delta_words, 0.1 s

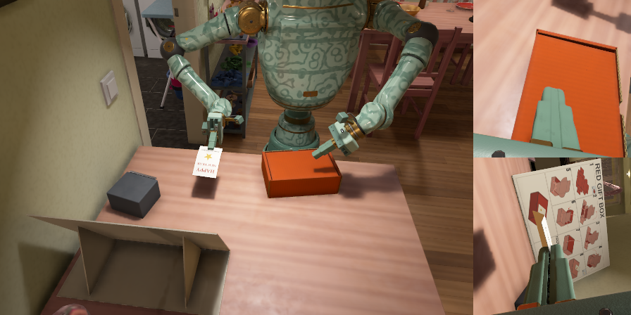R -90 692 914, -10 12 -99, 1 -99 -12, 0. L 249 679 858, -76 65 -5, -7 0 100, 0. Base. Camera 826, -1 63 78, 100 1 0

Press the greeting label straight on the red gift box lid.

R right 55 down 2 away 5 ccw 3 L right 0
